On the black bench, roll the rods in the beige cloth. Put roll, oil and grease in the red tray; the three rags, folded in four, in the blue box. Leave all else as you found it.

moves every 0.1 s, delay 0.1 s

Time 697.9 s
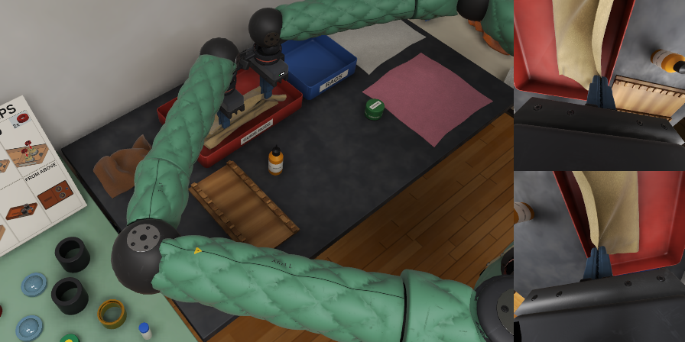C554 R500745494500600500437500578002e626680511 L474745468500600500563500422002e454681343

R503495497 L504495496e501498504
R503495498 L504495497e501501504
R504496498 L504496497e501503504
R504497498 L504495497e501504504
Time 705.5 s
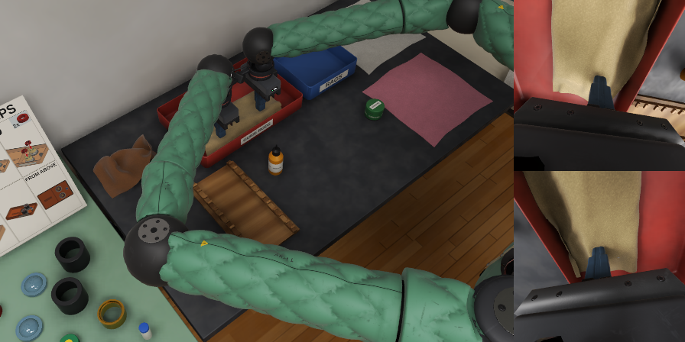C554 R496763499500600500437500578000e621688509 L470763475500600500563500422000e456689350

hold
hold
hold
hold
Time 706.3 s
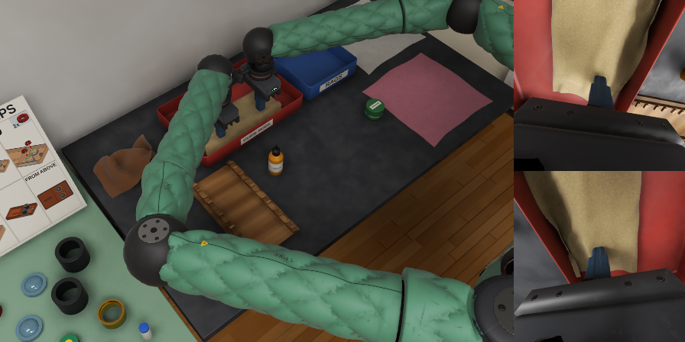C554 R496763499500600500437500578000e621688509 L470763475500600500563500422000e456689350

R500501502 L500500502
R498501503 L498500504
R497501505 L497500505
R497501506 L497500505
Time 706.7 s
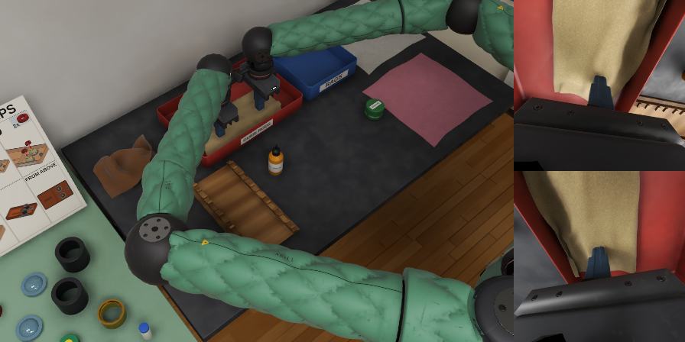C554 R495763500500600500437500578000e621688509 L469763476500600500563500422000e457689351

R497504506 L497506505
R497503505500500500500 L496501506
R496499506 L496500506
R496497506 L497501504
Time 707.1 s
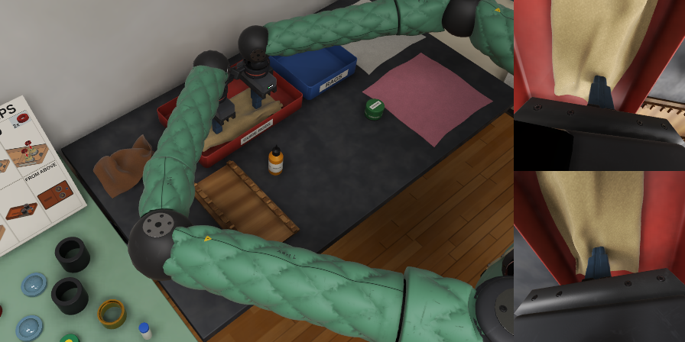C554 R493764502501600500437500578000e619689507 L467763479500600500563500422000e457689353

R497497505 L497500504
R497498506 L497500505
R496498506 L496500505
R496499506 L497500505
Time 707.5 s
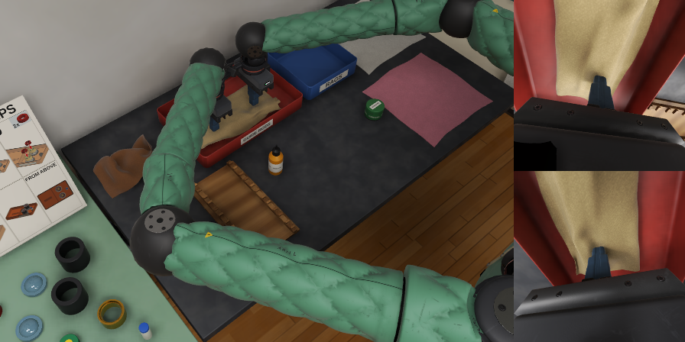C554 R491763505500600500437500578000e617689507 L465763481500600500563500422000e458690355

R496500505 L497501505
R502499499 L499501503501500500500
hold
hold
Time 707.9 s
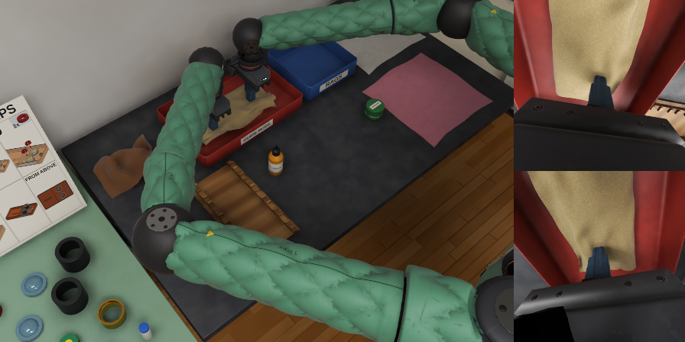C554 R490763506500600500437500578000e616689506 L464762482500600500563500422000e458689356

hold
hold
L500500502
L501498500
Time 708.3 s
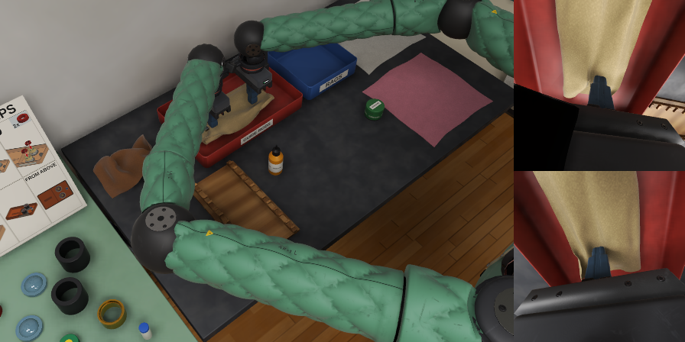C554 R490763506500600500437500578000e617689506 L464761482500600501563500422000e458689356

hold
hold
hold
hold
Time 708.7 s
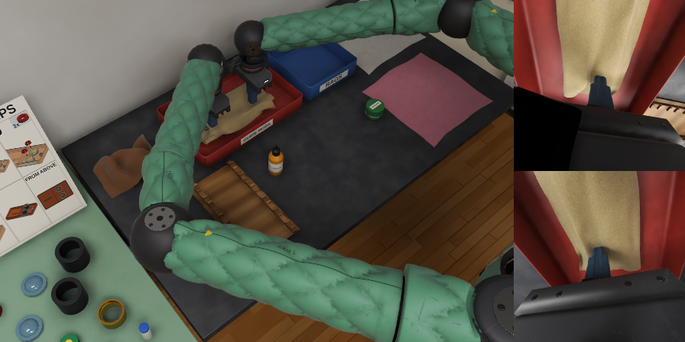C554 R490763506500600500437500578000e617689506 L464761482500600501563500422000e458689355

hold
hold
R501497499 L502497500
R501496499 L502496500
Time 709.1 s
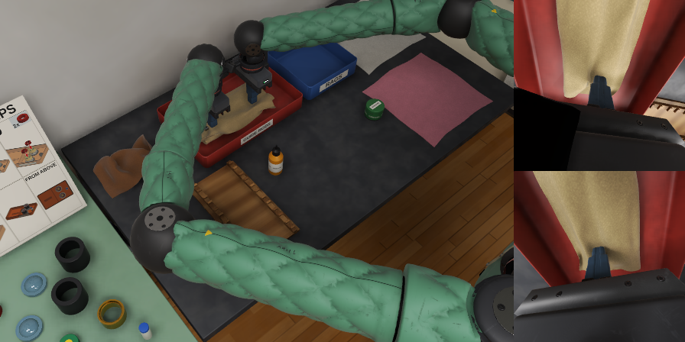C554 R490763506500600500437500578000e617689506 L464761482500600501563500422000e458689355

R502493499 L502494499
R502491499 L501492499
R502490499 L501491499
R502490499 L502492499
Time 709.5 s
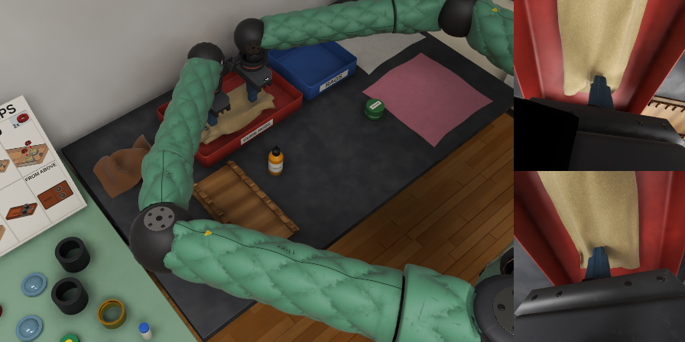C554 R490761505500600500437500578000e617688507 L464759482500600501563501422000e458688355

R501490499 L502492500
R501490499 L502491500
R502490499 L502491499
R502490499 L502492499
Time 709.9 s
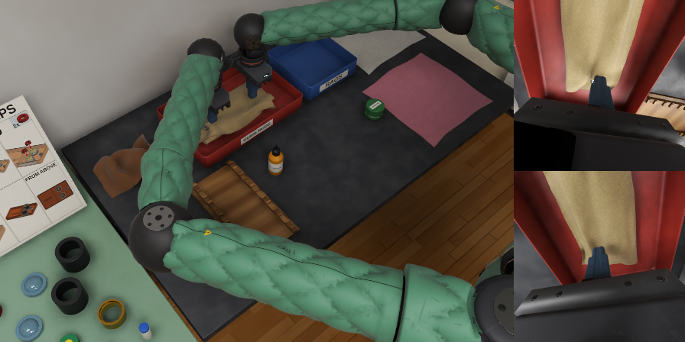C554 R490757505500600500437500578000e617687507 L464756482500600501563501422000e458687355

R502492499 L502493499
R502495499
R501497499 L501498500
hold
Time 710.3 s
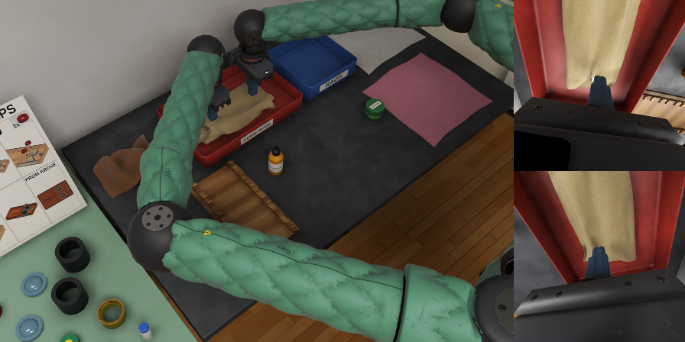C554 R491754505500600500437500578000e618686507 L465754482500600501563501422000e458686355

R501498500 L501498500
hold
R502498500500500500530 L502498499499500500530
R504497499 L502497497
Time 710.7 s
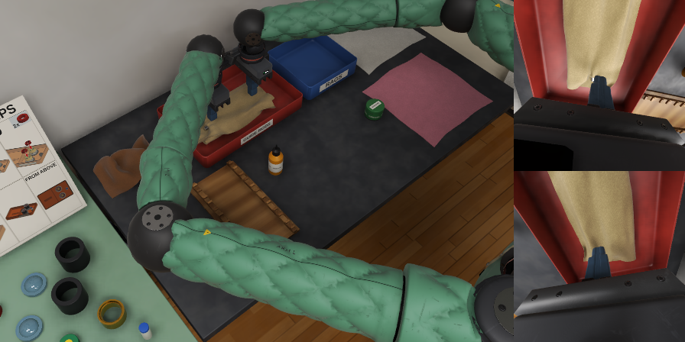C554 R490754505500600500437500578000e618685507 L465754482500600501563500422000e458686355

R507496498 L501496494
R513494496e502501501 L501494489
R517492495e506498503 L501492485500500501500
R519491494 L502491483
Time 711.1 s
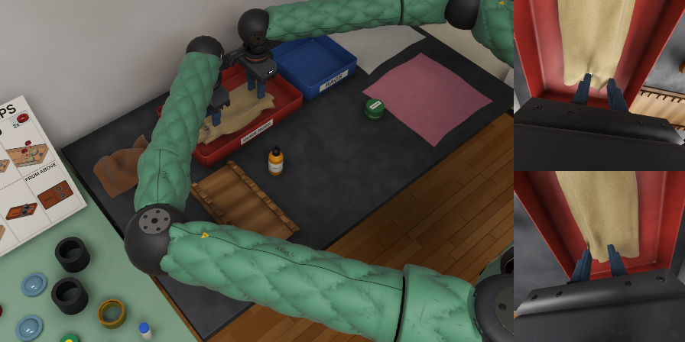C554 R494753504500600500437500578030e620684508 L464753479500600500563500422030e457685353

R520492494 L502492483
R519492495 L501491483
R518492494 L501491485
R514494496 L501494488499500500500
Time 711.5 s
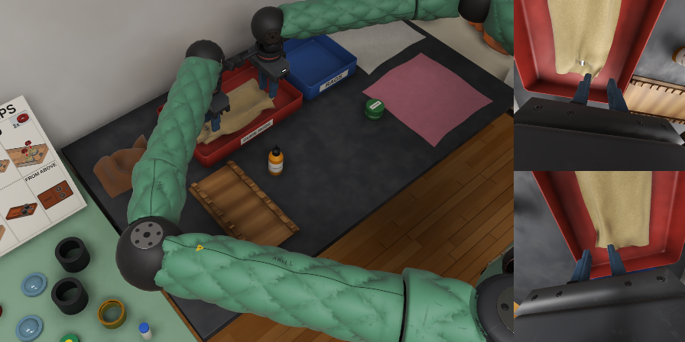C554 R502749501500600500437500578030e627682512 L465749471499600500563500422030e455684345

R509495497 L501496493
L502497497
hold
hold
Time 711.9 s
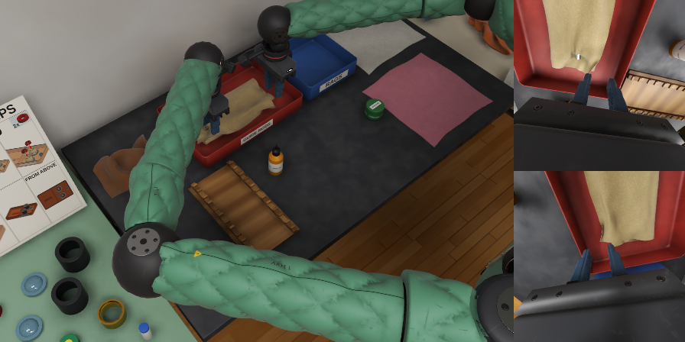C554 R505748500500600500437500578030e631682513 L465748469500600499563500422030e454683342

hold
R502501500500501501495 L499500500500500500496
R502504500 L497503500501500500500
R501509501501500501500 L493509500502500501500
R500513501502500501500 L488513500502500502500
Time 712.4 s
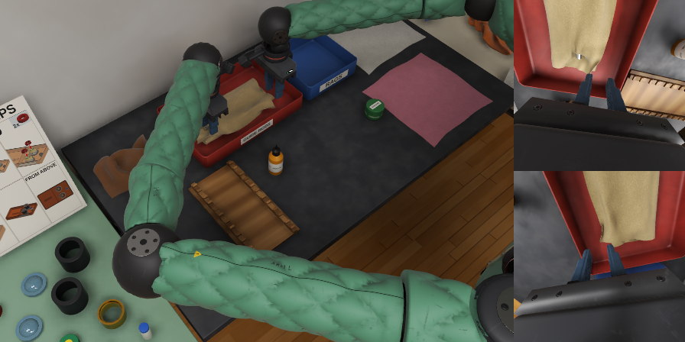C554 R505750501499600500438500578025e631683513 L463750469500600500563501422026e454684342

R500515501502500502500 L486515500502500502500
R500514501502500502500 L487514501
R501513501502500501500 L491512500501500501500
R501512500 L496511500501500501500
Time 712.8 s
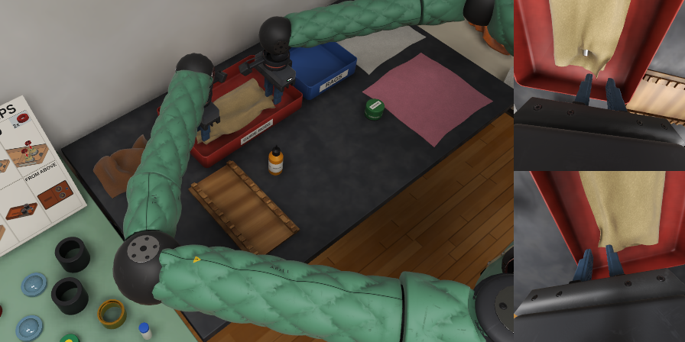C554 R504756501497600503438496578025e632686513 L457756469498600502563503422026e454687341

R501510500501500501500 L498509500501500501500
R501507500 L499507500
R502507500e494506497 L501506500
R501507500 L501506500e503506511
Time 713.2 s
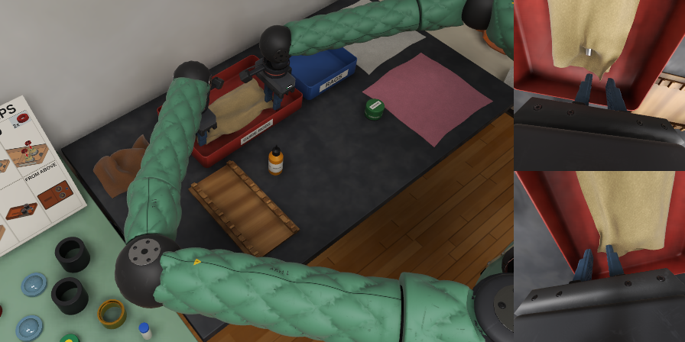C554 R504761501497600504438494578025e631689513 L456761469497600504562505422026e454689341

R501507500 L501507500e503505511
R502507500 L501506500e503506510
R502506499 L502505499e503508510
R501502500 L502501500e502504508
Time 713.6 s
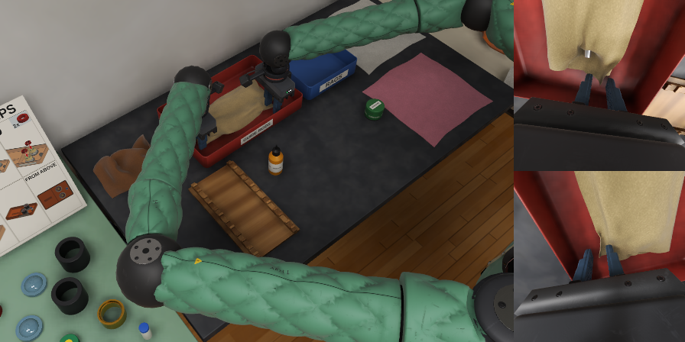C554 R504766501497600504438494578025e631689513 L455765469497600504563505422026e454690341

Le502504508
hold
hold
hold
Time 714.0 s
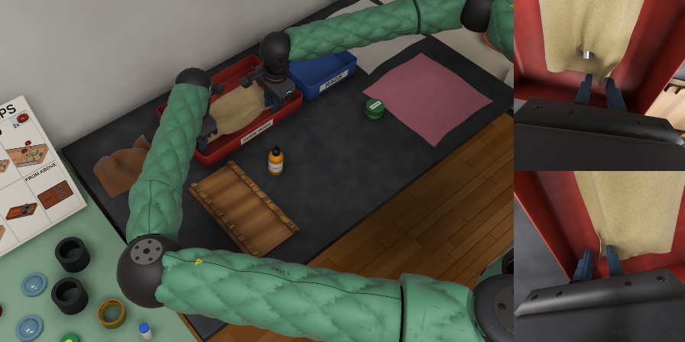C554 R504766501497600504438495578025e631690513 L456765469497600504562505422026e454690341

hold
hold
hold
hold
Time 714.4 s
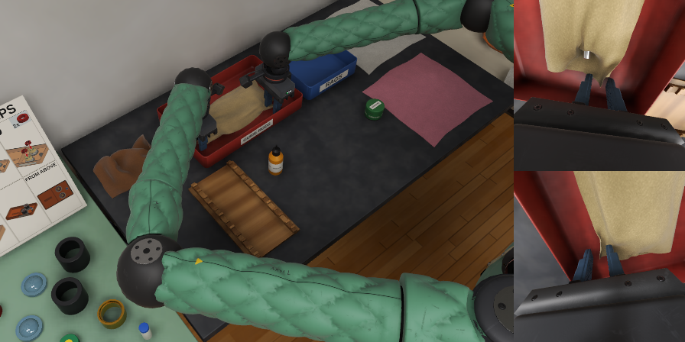C554 R504766501497600504438495578025e631690513 L456766469497600504562505422026e454690341

hold
hold
hold
hold
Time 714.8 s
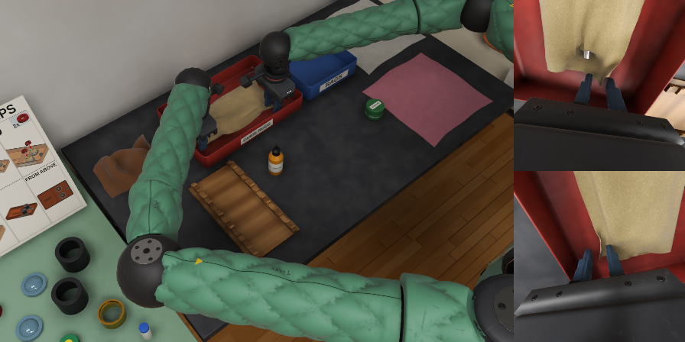C554 R504766501497600504438495578025e631690513 L456766469497600504562505422026e454690341

hold
hold
hold
hold
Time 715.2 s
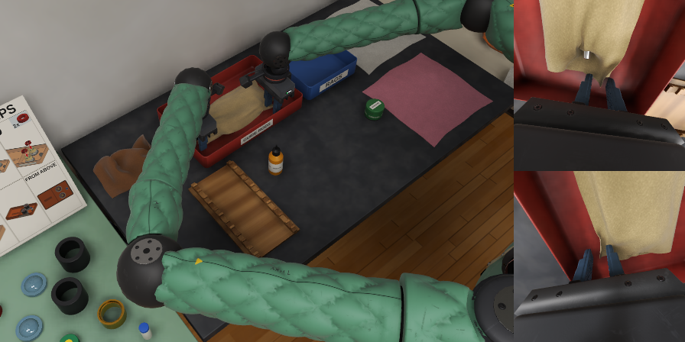C554 R504766501497600504438495578025e631690513 L456766469497600504562505422026e454690341

hold
hold
hold
hold
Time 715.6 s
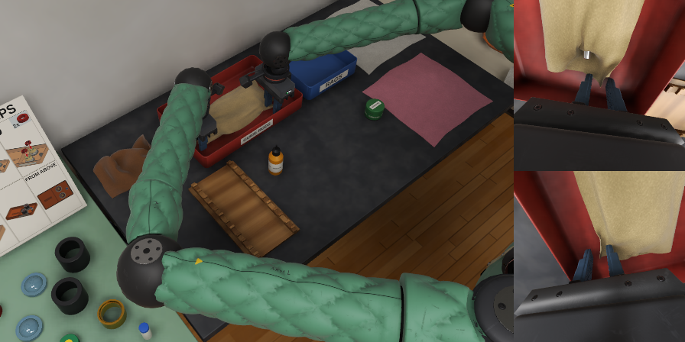C554 R504766501497600504438495578025e631690513 L456766469497600504562505422026e454690341

hold
R501501499500500500497 L501498500500500500497
hold
hold
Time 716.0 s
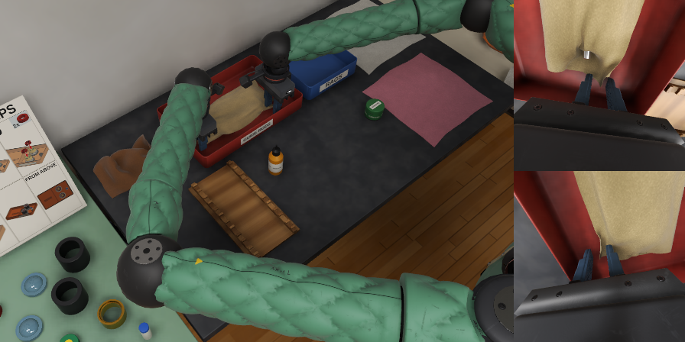C554 R504766501497600504438495578025e631690513 L456766469497600504563505422026e454690341

R501500500500500501497 L501499500500500500497
hold
R501500500500500500497 L501498500500500500497
hold
